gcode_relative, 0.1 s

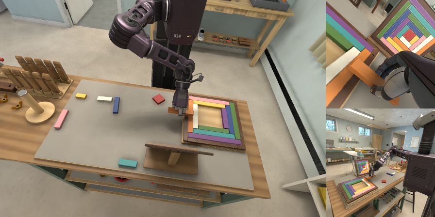R 487 -46 78, 0 2 -100, 98 -19 -1, 19, tips 13 24 104, 20 55 105, 5 55 105, -9 36 47, -18 35 43. Base. Camera 890 -224 665, -58 13 -81, 10 99 9

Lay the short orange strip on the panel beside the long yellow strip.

G91 G1 X-3.7 Y26.9 Z-1.8 A0.0 B0.0 C0.0 S3.8
